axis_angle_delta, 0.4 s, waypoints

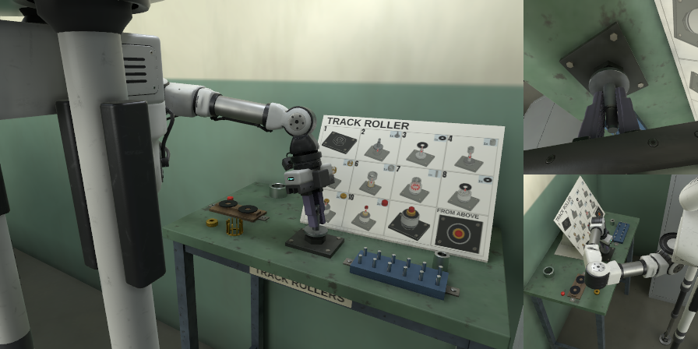R 604 -165 61, -7 -25 -96, 95 -31 1, 15. Base. Camera -85 -439 387, 82 50 -29, 52 -85 0

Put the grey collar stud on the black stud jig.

position: 0.0 0.0 -0.4; rotation: 0.00 -0.01 -1.00 9.5; gripper: 0.6
